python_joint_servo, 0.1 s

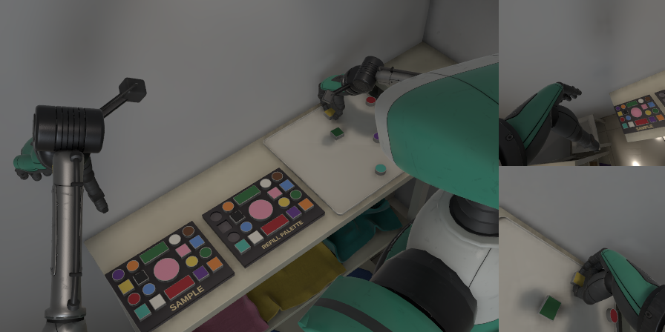R joints 30 54 -37 72 42 -42 30, 556 -453 21, 0 -1 -100, 97 -25 1, 12, tips 16 29 124, 16 67 125, 6 43 72, -10 41 64, -21 39 58. L joints 94 61 -56 107 74 -96 40, 499 261 470, 0 0 -100, -100 0 0, 96, tips 15 12 123, 21 -106 124, 4 -106 125, -13 -107 122, -28 -104 102. Torso joints 303. Base. Camera -58 442 1096, 47 -44 -77, -74 -67 -7
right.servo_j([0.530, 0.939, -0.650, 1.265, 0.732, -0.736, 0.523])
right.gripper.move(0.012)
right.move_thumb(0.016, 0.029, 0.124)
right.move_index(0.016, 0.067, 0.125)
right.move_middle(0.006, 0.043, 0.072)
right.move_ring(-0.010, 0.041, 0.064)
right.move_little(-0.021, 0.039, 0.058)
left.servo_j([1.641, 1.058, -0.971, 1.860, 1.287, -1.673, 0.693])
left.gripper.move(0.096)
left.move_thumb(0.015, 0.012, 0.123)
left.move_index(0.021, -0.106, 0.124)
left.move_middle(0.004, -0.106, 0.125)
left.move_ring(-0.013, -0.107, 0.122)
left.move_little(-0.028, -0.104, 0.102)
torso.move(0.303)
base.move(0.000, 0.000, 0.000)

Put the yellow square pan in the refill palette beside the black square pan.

right.servo_j([0.531, 0.949, -0.646, 1.282, 0.735, -0.750, 0.527])
right.gripper.move(0.000)
right.move_thumb(0.016, 0.038, 0.121)
right.move_index(0.017, 0.058, 0.123)
right.move_middle(0.006, 0.043, 0.069)
right.move_ring(-0.010, 0.040, 0.061)
right.move_little(-0.020, 0.040, 0.055)
